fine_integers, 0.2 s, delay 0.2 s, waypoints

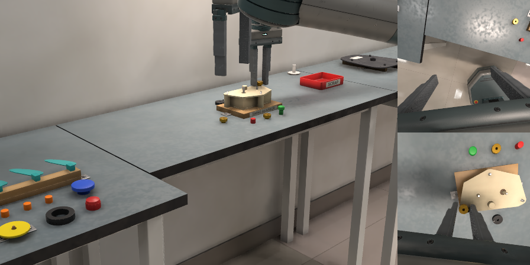R 662 -208 72, 0 0 -100, 64 77 0, 30. L 559 259 229, 0 0 -100, 0 -100 0, 128. Camera 91 1384 491, 42 -85 -33, -90 -44 -1
66224,-20819,7150,10624,29556,-32,2956,55897,25872,22888,-31403,-10,34,12800

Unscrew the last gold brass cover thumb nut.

66235,-20888,7165,24431,19763,-65,2956,55926,25884,22932,-31403,-6,9,12800
